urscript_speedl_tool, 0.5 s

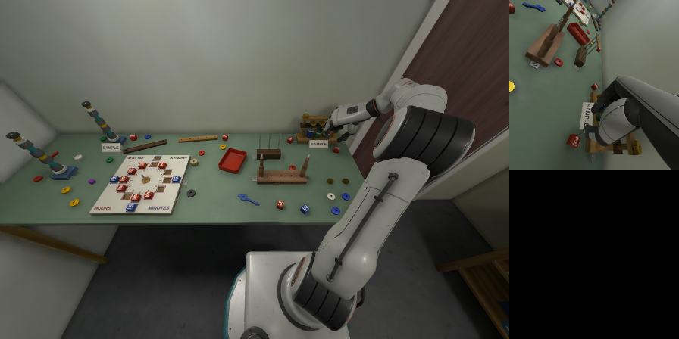R 381 529 640, 7 97 23, -94 -1 33, 19, tips 21 38 177, 21 95 178, 9 61 106, -14 57 94, -30 56 84. Base. Head 0 50. Camera 1410, 0 77 64, 100 0 0

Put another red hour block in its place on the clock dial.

speedl(in_tool([-0.022, -0.079, 0.071, 0.01, -0.02, 0.03]), a=5)
rq_move(220)
set_thumb([0.000, 0.000, 0.000])
set_index([0.000, 0.000, 0.000])
set_middle([0.000, 0.000, 0.000])
set_ring([0.000, 0.000, 0.000])
set_little([0.000, 0.000, 0.000])
set_base([0.000, 0.000, 0.000])
set_head([0.00, 0.00])
